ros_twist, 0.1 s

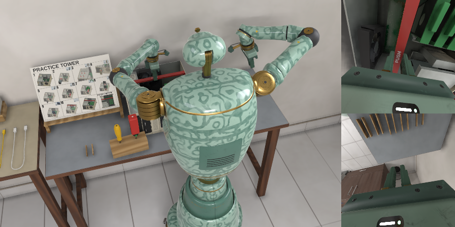R 378 -338 1080, 1 -26 -97, 100 2 1, 14. L 566 151 962, 0 0 -100, -100 -1 0, 21. Base. Camera -1016 329 2238, 70 -11 -70, -21 -98 -6

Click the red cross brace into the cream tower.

right_twist: {linear: {x: 0.000, y: 0.000, z: 0.000}, angular: {x: 0.00, y: 0.00, z: 0.00}}
right_gripper: {position: 0.014}
left_twist: {linear: {x: -0.001, y: 0.001, z: -0.020}, angular: {x: 0.00, y: 0.00, z: 0.00}}
left_gripper: {position: 0.000}
cmd_vel: {linear: {x: 0.000, y: 0.000}, angular: {z: 0.00}}
